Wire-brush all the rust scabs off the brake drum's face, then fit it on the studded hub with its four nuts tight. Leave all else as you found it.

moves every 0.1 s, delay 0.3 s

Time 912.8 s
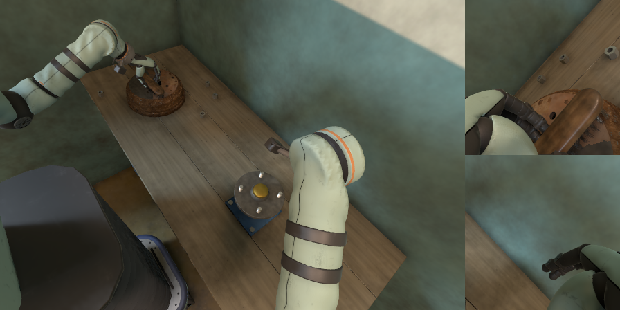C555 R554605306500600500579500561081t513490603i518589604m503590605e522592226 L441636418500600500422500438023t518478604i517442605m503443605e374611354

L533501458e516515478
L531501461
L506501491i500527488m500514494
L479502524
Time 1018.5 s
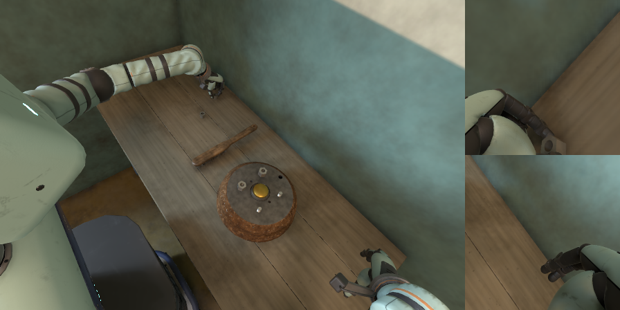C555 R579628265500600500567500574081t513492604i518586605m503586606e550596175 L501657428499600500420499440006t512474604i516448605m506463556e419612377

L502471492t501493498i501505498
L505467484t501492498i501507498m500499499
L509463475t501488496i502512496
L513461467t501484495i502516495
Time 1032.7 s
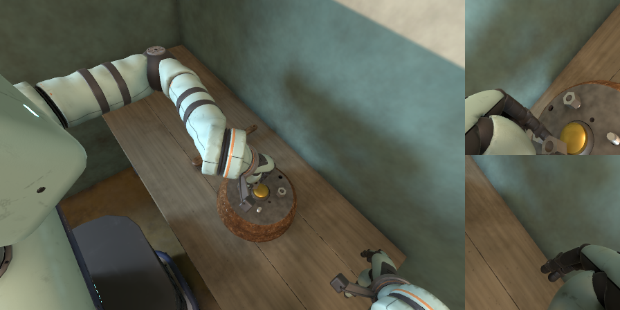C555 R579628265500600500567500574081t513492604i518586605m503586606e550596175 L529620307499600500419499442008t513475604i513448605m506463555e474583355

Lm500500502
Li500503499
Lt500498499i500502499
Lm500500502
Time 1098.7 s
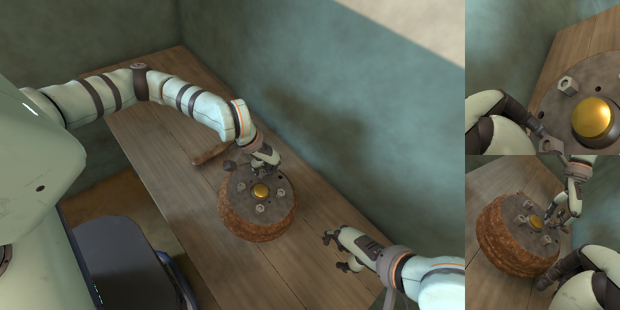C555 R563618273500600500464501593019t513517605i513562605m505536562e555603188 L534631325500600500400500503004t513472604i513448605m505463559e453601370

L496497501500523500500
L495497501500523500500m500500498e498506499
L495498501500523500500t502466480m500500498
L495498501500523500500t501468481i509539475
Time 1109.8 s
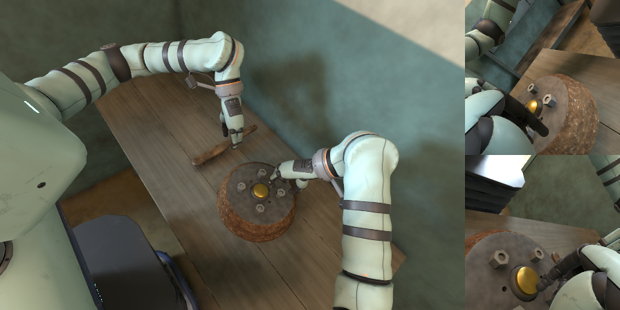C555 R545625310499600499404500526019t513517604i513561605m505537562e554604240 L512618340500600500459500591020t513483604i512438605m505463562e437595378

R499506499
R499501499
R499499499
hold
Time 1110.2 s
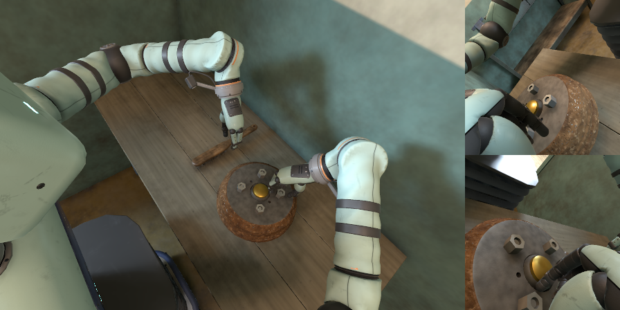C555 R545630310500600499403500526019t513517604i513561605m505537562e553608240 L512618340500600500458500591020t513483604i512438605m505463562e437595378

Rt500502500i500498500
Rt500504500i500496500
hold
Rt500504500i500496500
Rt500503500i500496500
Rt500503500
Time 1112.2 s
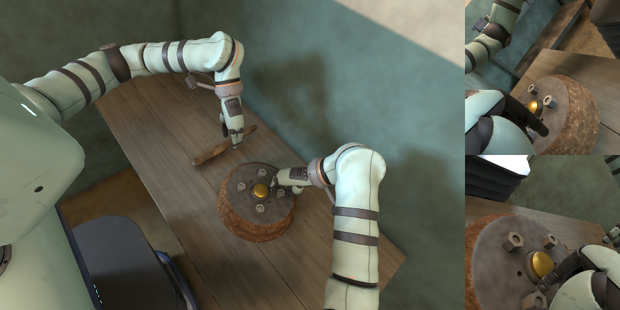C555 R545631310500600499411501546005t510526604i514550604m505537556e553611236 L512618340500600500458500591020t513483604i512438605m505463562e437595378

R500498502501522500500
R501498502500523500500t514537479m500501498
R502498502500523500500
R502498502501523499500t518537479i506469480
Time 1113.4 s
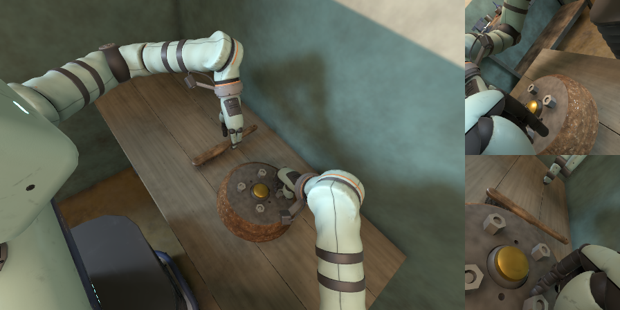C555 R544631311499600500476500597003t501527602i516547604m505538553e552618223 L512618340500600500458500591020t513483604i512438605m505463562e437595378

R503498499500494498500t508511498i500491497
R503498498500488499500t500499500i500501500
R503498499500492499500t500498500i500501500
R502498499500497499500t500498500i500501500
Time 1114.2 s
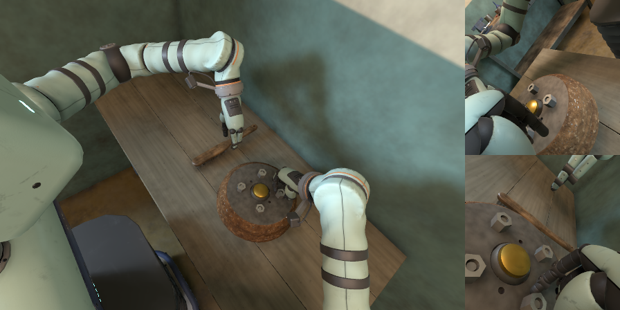C555 R545631311500600500463500593007t501525602i517552605m505538553e552618224 L512618340500600500459500591020t513483604i512438605m505463562e437595378

R500498499t508497502i497507500m500499506
R500496499t506497501i498503500m500500505 Lt500502500i500498500
R499489499t504492500i499506500 L496497497t500508500i500492500
R499479498t502487500i499512500 L494495495t500513500i500487500
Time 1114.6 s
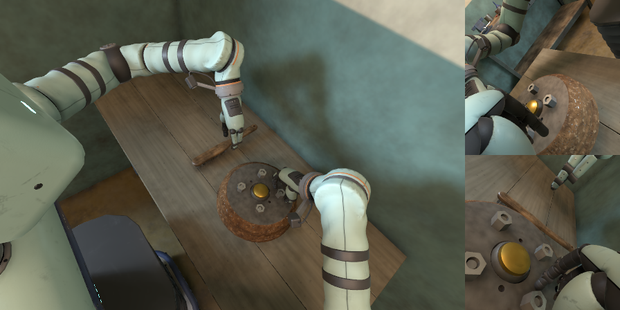C555 R545631310500600500464500593020t508517604i514563605m505536559e552618224 L512618340500600500459500591020t513483604i512438605m505463562e437595378

R499471492t501483500i500516500 L492492493t500517500i500484500
R498466484e510481494 L490491491
R498464474e511480485 L487490490
R497465466e511478477 L486489489
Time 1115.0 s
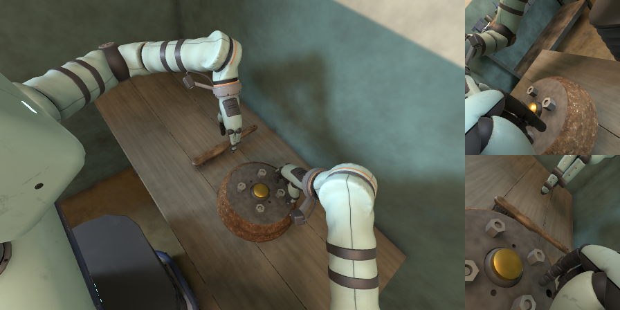C555 R545621308500600500464500593042t512502605i513577605m505537562e555612223 L509616338500600500458500591043t513498605i512423606m505463562e436594379

R497475457e507484466 L486488488
R497487452e502492458 L487489489
R497495453e497496457 L490491491
R497498458e495497461 L492493493
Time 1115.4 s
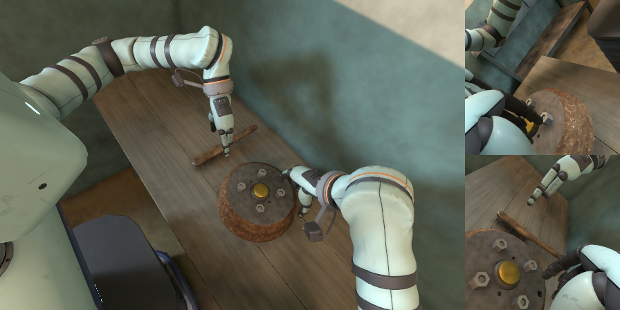C555 R544610295501600500464500593048t512498604i513581605m505537562e559604212 L504612334500600500458500591049t513503604i512420606m505463562e433592380

R497499469e495498471 L493494495
R498500480e496499482 L495496497
R499499491499500500500
hold
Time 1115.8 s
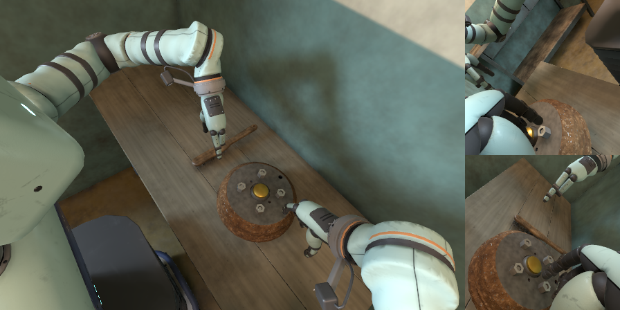C555 R542609277501600501464500593048t512498604i513581605m505537562e557603195 L500609331500600500458500591049t513503604i512420606m505463562e431590381

hold
L499498499
hold
hold
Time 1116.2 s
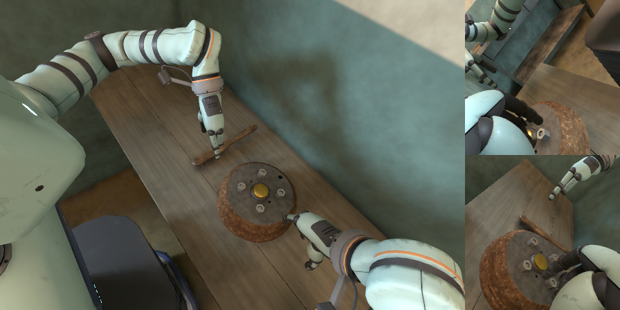C555 R542609275500600500464500593048t512498604i513581605m505537562e556602193 L500609331500600500458500591049t513503604i512420606m505463562e431590381

hold
hold
hold
hold
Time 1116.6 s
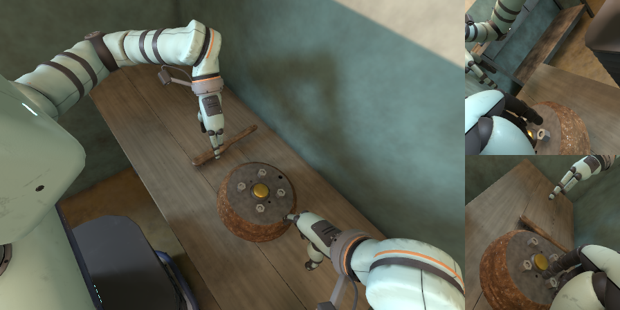C555 R542609275500600500464500593048t512498604i513581605m505537562e556602193 L500609331500600500459500591049t513503604i512420606m505463562e431590381

hold
hold
hold
hold
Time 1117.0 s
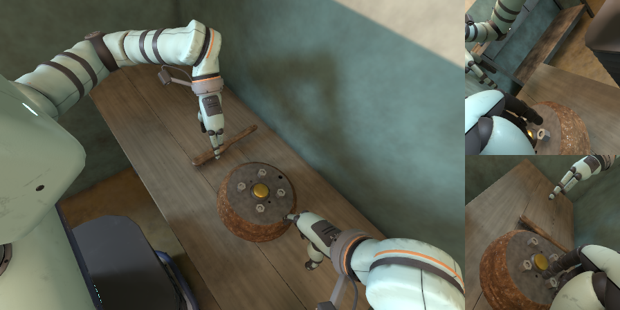C555 R542609275500600500464500593048t512498604i513581605m505537562e556602193 L500609331500600500458500591049t513503604i512420606m505463562e431590381

done
